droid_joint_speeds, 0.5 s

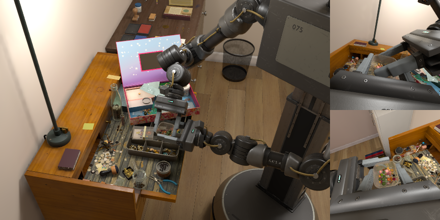R joints 5 38 0 129 -69 -40 -104, 484 -277 957, 68 36 -64, 47 -88 0, 59. L joints 34 -6 -79 75 12 -7 -148, 481 -284 958, 47 -88 -3, -88 -47 0, 64. Torso joints 816. Camera 1059 330 1848, -50 -53 -69, -73 69 0

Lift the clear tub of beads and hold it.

[0.00, 0.00, 0.00, 0.00, 0.00, 0.00, 0.00, 0.51, 0.00, 0.00, 0.00, 0.00, 0.00, 0.00, 0.00, 0.46, 0.000]
